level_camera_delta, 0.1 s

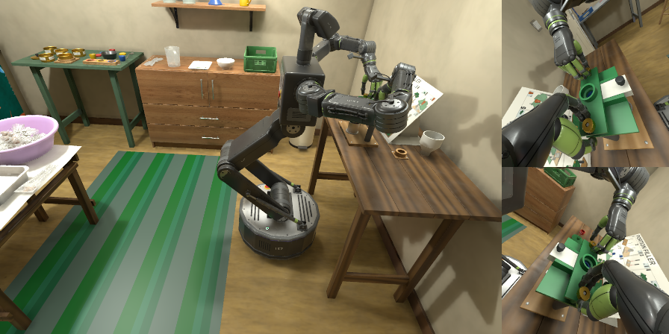R 590 493 1132, 0 100 1, 19 -1 98, 19, tips 14 30 124, 24 63 125, 6 65 125, -10 40 65, -22 39 59. L 601 492 1306, 1 100 0, -31 0 95, 37, tips 16 -21 124, 24 -73 126, 6 -72 125, -10 -40 66, -22 -39 60. Base. Camera 1476, 2 60 80, 100 -3 0

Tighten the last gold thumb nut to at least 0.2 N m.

R499502499499543501484t505532487i497485495m499484494r500500498l501500497 L500500500500500500492t499496500i500505500m500505500r500500499l500500500 B500500500
